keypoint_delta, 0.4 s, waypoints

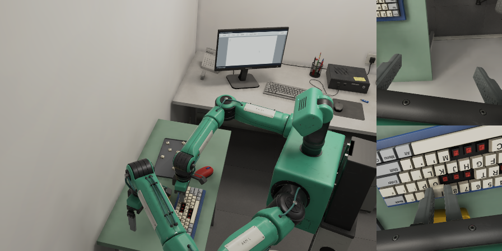R 26 1252 1163, 1 100 0, -25 0 -97, 15. L -118 1044 881, 0 100 0, -43 0 -90, 110. Base. Camera 1317, 2 59 81, 100 -4 0

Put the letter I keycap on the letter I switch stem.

R505501488495501484504500513 L500500501 B500500500
